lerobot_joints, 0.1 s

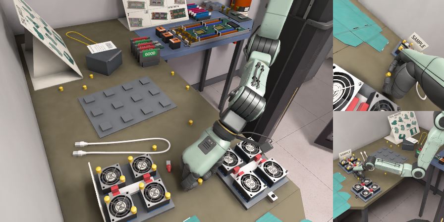R joints -28 7 93 -20 -69 35, 582 207 0, 0 0 -100, 100 -9 0, 8, tips 22 37 129, 24 75 131, 8 52 90, -13 48 79. Torso joints 745. Base. Camera 889 398 594, -48 -55 -69, -79 61 5
{"j1.pos": -27.6, "j2.pos": 6.7, "j3.pos": 92.8, "j4.pos": -20.2, "j5.pos": -68.5, "j6.pos": 34.8, "grip.pos": 7, "thumb_x.pos": 22.4, "thumb_y.pos": 36.9, "thumb_z.pos": 128.9, "index_x.pos": 24.0, "index_y.pos": 75.3, "index_z.pos": 130.7, "middle_x.pos": 7.7, "middle_y.pos": 52.4, "middle_z.pos": 89.7, "ring_x.pos": -13.2, "ring_y.pos": 48.0, "ring_z.pos": 79.5, "t1.pos": 745.4, "forward.pos": 0.0, "left.pos": 0.0, "turn_left.pos": 0.0}

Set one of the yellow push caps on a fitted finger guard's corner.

{"j1.pos": -27.6, "j2.pos": 6.7, "j3.pos": 92.8, "j4.pos": -20.2, "j5.pos": -68.5, "j6.pos": 34.8, "grip.pos": 2, "thumb_x.pos": 22.4, "thumb_y.pos": 41.9, "thumb_z.pos": 128.9, "index_x.pos": 24.0, "index_y.pos": 70.3, "index_z.pos": 130.7, "middle_x.pos": 7.0, "middle_y.pos": 52.5, "middle_z.pos": 89.6, "ring_x.pos": -13.2, "ring_y.pos": 47.9, "ring_z.pos": 79.6, "t1.pos": 745.4, "forward.pos": 0.0, "left.pos": 0.0, "turn_left.pos": 0.0}
